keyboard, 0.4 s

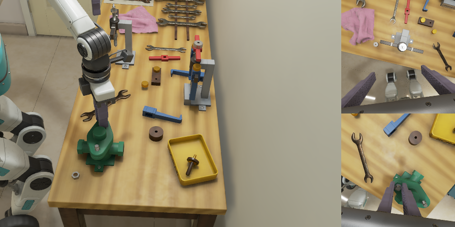R -139 763 675, 0 100 0, 43 0 -90, 21. L -216 626 1076, 0 100 0, 37 0 -93, 128. Base. Camera 863, 5 73 68, 100 -7 0

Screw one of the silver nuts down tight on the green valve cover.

R> a1 z10
